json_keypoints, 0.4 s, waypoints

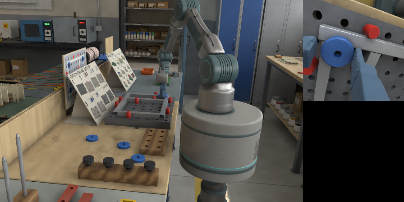R 447 -401 78, -3 12 -99, -29 95 12, 66. Base. Camera -217 1200 598, 40 -86 -31, -90 -43 2
{"arm": {"points": [451.3, -415.0, 197.2, 460.0, -441.1, 72.8, 434.8, -360.0, 83.5]}, "base": [0.0, 0.0, 0.000]}

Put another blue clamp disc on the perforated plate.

{"arm": {"points": [456.4, -384.2, 222.7, 464.5, -411.4, 98.5, 438.8, -330.5, 108.6]}, "base": [0.3, 0.1, 0.000]}
